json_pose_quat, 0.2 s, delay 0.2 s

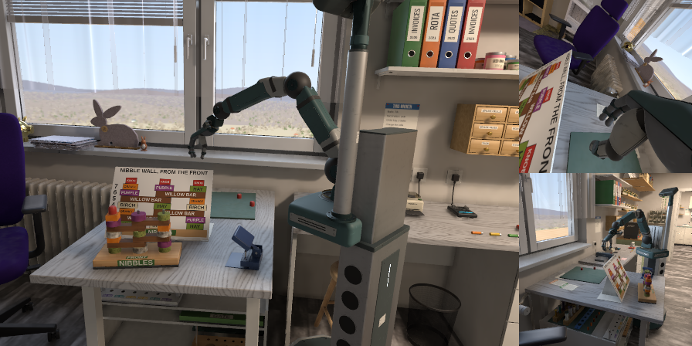R 678 185 1066, 0 6 -100, 98 19 1, 38, tips 15 20 124, 24 73 125, 6 73 125. Base. Camera -547 1021 1341, 69 -69 -23, -70 -71 4
{"arm": {"position": [0.678, 0.185, 1.066], "rotation": [0.019, -0.637, -0.771, -0.022], "gripper": 0.038, "thumb": [0.015, 0.020, 0.124], "index": [0.024, 0.073, 0.125], "middle": [0.006, 0.073, 0.125]}, "base": [0.000, 0.000, 0.000]}

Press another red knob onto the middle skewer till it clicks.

{"arm": {"position": [0.709, 0.087, 1.047], "rotation": [0.014, -0.693, -0.720, -0.020], "index": [0.023, 0.074, 0.125], "middle": [0.006, 0.074, 0.125]}}
